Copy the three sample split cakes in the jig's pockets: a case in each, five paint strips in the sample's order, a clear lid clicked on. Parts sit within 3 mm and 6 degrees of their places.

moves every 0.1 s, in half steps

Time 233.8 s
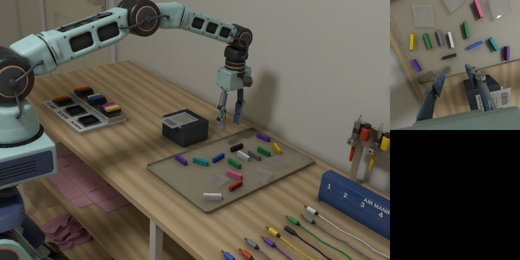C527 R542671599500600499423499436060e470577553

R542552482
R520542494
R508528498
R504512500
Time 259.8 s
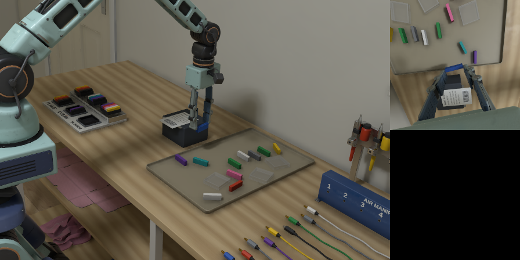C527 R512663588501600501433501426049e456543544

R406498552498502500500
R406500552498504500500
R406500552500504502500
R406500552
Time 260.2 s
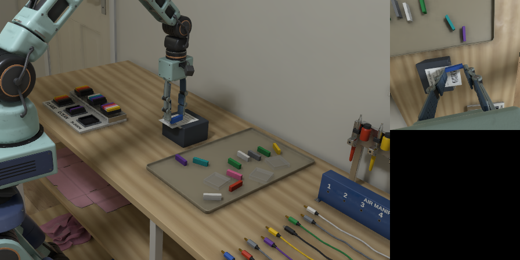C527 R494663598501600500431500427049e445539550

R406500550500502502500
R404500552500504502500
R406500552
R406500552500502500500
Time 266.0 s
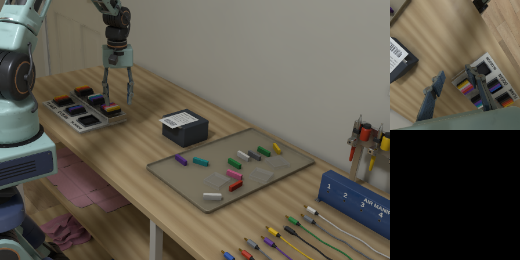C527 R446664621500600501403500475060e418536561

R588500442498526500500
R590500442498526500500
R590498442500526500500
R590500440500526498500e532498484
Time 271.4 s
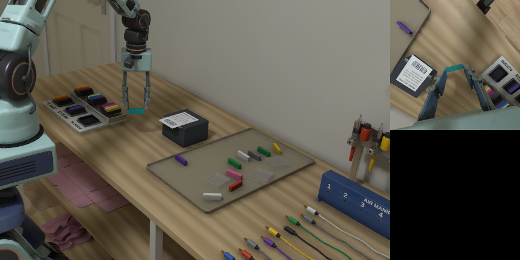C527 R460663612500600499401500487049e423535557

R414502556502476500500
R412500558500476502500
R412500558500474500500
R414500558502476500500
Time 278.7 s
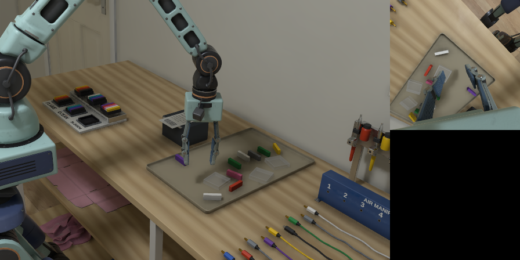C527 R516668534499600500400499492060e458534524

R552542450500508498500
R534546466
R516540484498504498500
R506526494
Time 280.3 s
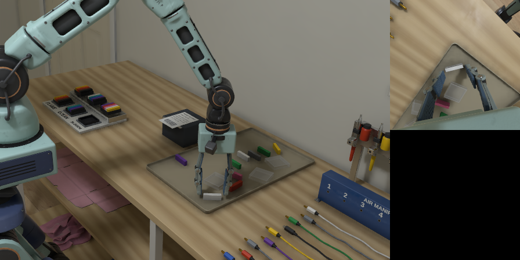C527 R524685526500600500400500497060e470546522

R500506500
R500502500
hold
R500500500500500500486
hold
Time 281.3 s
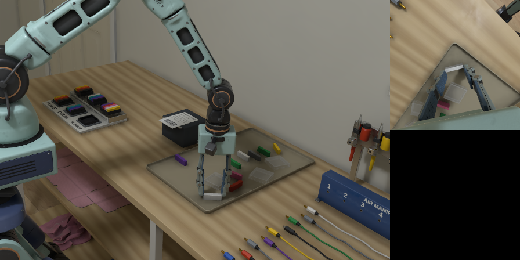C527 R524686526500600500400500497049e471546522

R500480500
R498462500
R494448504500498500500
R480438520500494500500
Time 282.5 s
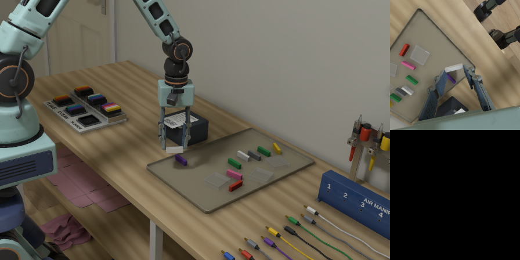C527 R494667557500600499402500480049e445528533

R422500576502488500500
R422500578502488500500
R422500576500488502500
R422500578500488502500
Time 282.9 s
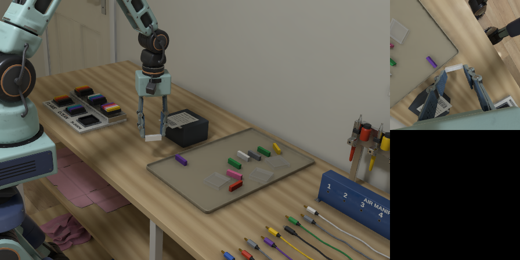C527 R479667572500600500404500473049e437527540

R424500576500488502500
R422500576502488500500
R422500578502488500500e456506536
R420500578500486500500
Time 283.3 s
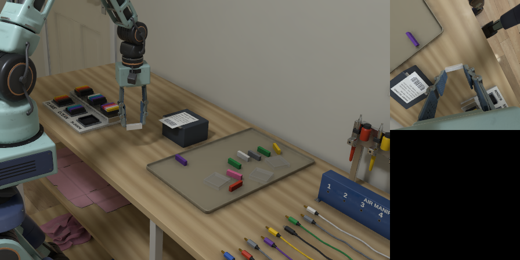C527 R460667591500600500407500463049e428528547

R422500578500486500500
R422500578502488502500
R422500576502488502500
R422500578502488500500
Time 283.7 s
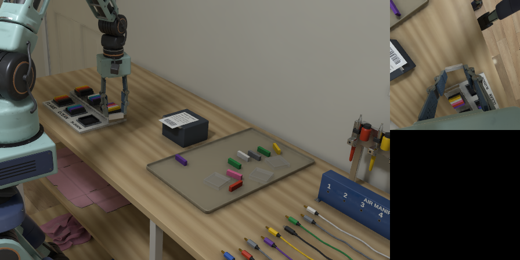C527 R443667609500600500411500454049e420531555

R422500576500488500500
R422500576500488500500
R422500576502488500500
R422500578502488500500
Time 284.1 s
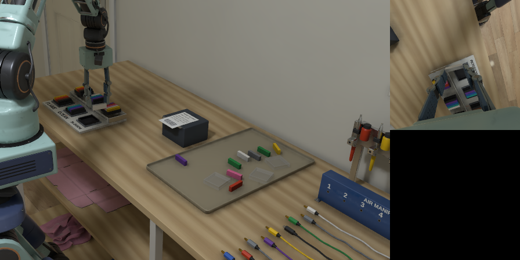C527 R426667626500600500416500446049e412536562

R422500576502490502500e460536536
R422502576502490502500e460540536
R422502576502490500500
R426508574502490500500
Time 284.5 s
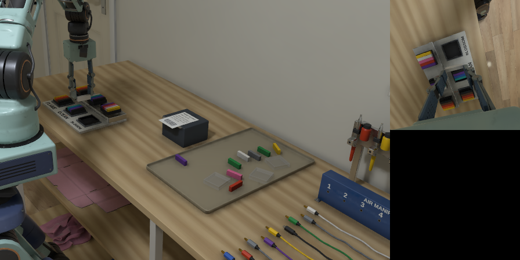C527 R409667643500600500420500440049e403545571

R428520572502490500500
R442534558502492500500
R460542538502494500500
R478536520
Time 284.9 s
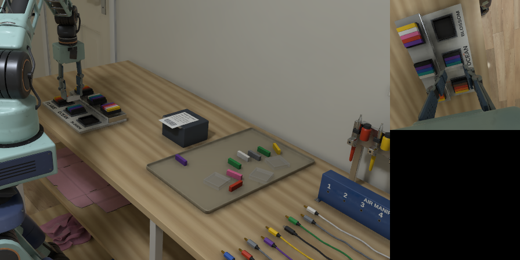C527 R398675654500600500424500436049e398558578

R490526510
R498512504
hold
hold
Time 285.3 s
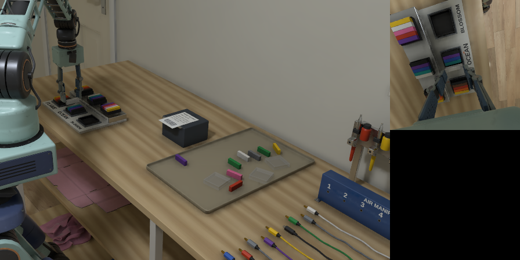C527 R398677655500600501424500436049e398561580

hold
R502504500498498500500
R502508498
R502512500500500500500
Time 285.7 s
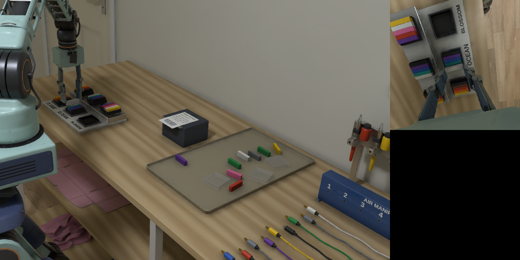C527 R398678655500600500424500435049e398562580

R500512500
R500514500
R500516500
R500514500
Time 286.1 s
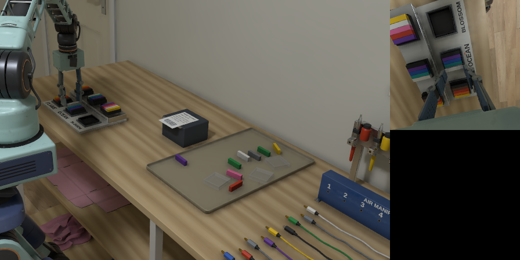C527 R398681655500600500424500435049e398563581

R500510500
R500508500
R500506500
R500504500
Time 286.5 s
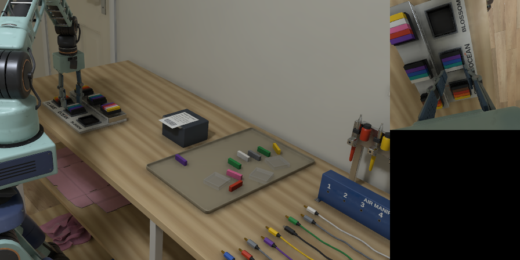C527 R398683655500600500424500435049e398564581

hold
hold
hold
R500500500500500500510
R500500500500500500508
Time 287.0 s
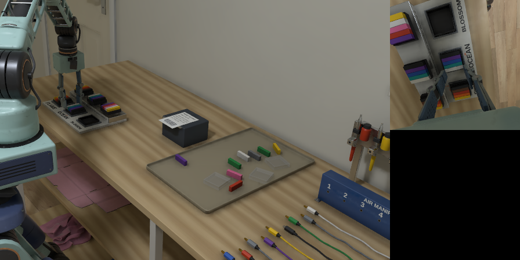C527 R398683655500600500424500435051e398565581

hold
hold
hold
hold
R500488500
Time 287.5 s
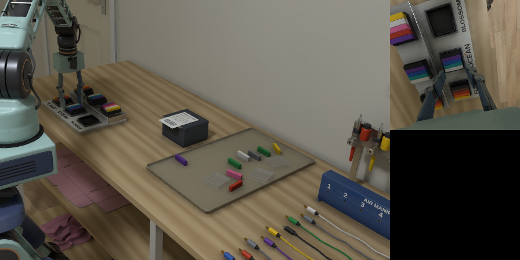C527 R398683655500600500424500435057e398565581

R502474498500500500503
R506456498502504500500
R514444496502510502500
R538438488502518504500
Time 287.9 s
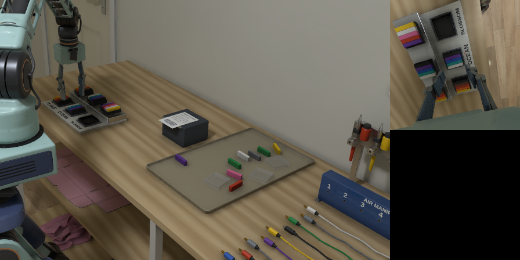C527 R400673654499600501421500439060e399558579

R566442480504522504500
R588458474506524504500
R598478472506526504500
R602492470504528504500
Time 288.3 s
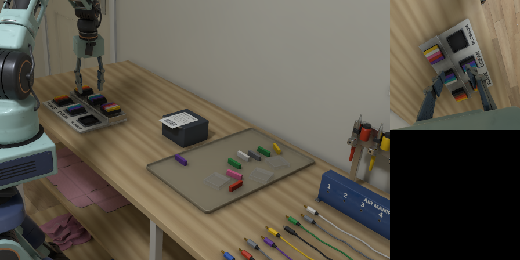C527 R420665648497600507410500456060e408547572

R604498468506530504500e542478480
R604500468508530502500
R606500468508530502500
R606500470508532502500
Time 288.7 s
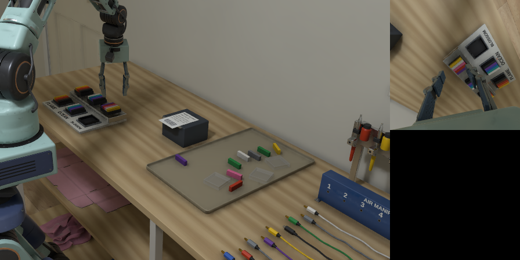C527 R443665641497599513403500478060e418543567

R604500468508534502500
R604500468508534500500
R604500468510534500500
R602500468510534500500
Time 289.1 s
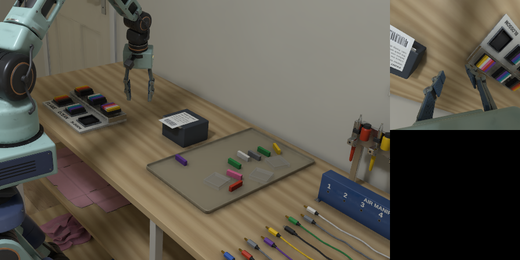C527 R465665633501598521400500504060e428541562

R602500468510534500500
R600500470508534498500
R598502468508536498500
R598502470510536496500
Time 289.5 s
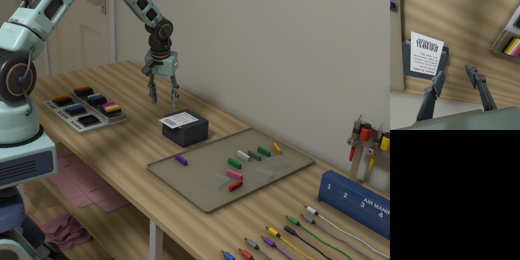C527 R487665626508596526405499531060e437541558

R600500470510534496500
R598500470508534496500
R600500470508534494500e522514498
R598500470508534494500e520516502
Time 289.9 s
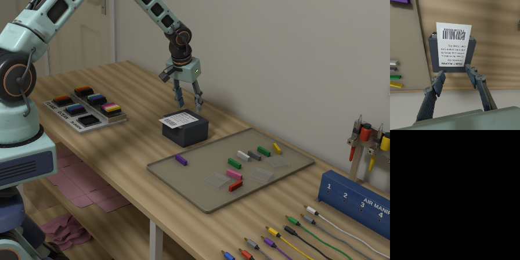C527 R509665619518594529416500554060e443544556

R602500470508536494500
R602500470508536492500
R602502470508534492500
R602500470506534492500
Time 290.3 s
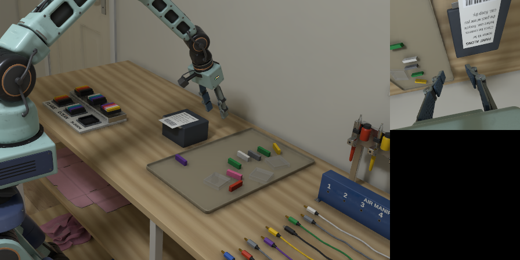C527 R532665612530591527433500575060e449549556

R606500468506534492500
R604500472506532490500
R606500472506532490500
R604500472504532492500
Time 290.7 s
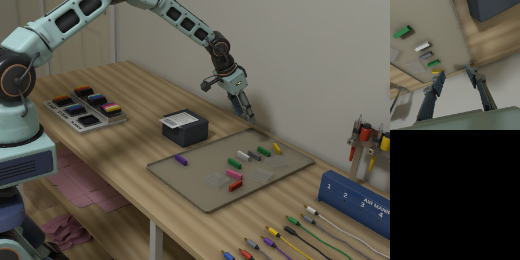C527 R555665605542588522454500589060e455559558

R604504470504530492500
R602516472504528490500
R596530474502526490500
R572544482502522492500
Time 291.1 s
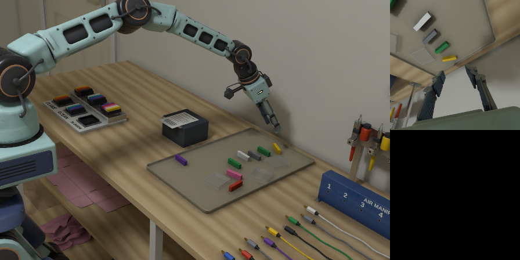C527 R576670599550586513474500596060e464576559

R542550490502516494500
R522542496502510494500
R510530500502506496500
R502514500
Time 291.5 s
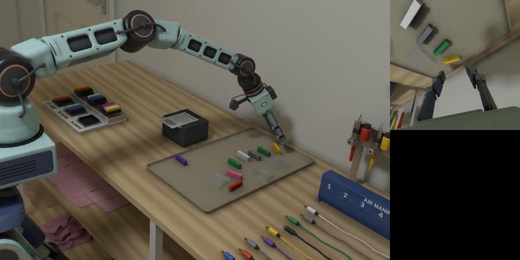C527 R581678598553584510481500598060e467588559

R500504500
hold
hold
R502514498
R504528496
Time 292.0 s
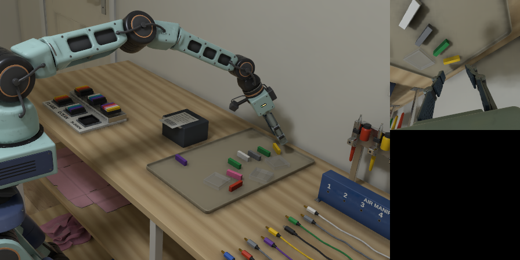C527 R581679598553584511481500598060e468589559

R504530496
R502524498
R500516500
R500510500
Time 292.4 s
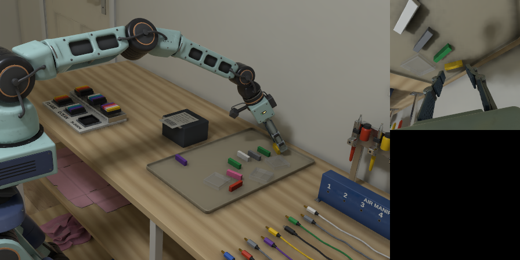C527 R581684597553584511481500598060e469593559

R500506500
hold
hold
R500500500500500500486
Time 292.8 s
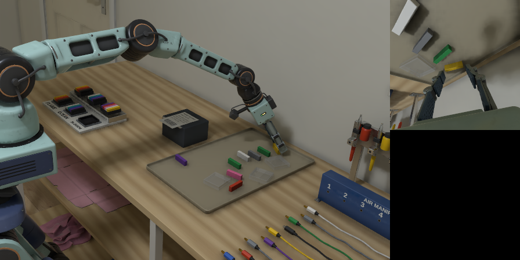C527 R581685597553584511481500598060e469594559

hold
hold
hold
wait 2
R500492500500500500495
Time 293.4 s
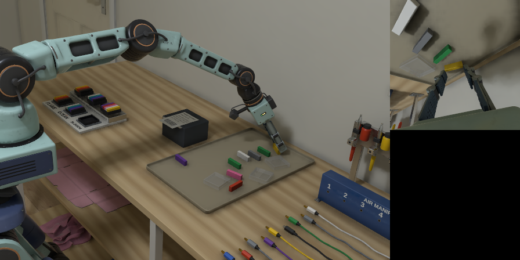C527 R582685597553584511481500598049e469594559

R500480500
R498462500500496500500
R496446500498492500500
R484430502498484500500
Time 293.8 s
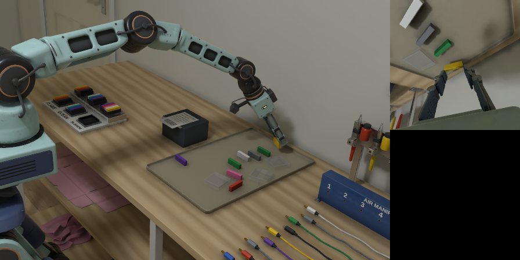C527 R581678597553584512478500597049e468587559

R466422504500478500500e478402494
R440428506500474502500e466388490
R416448510498472502500
R402474514500470502500
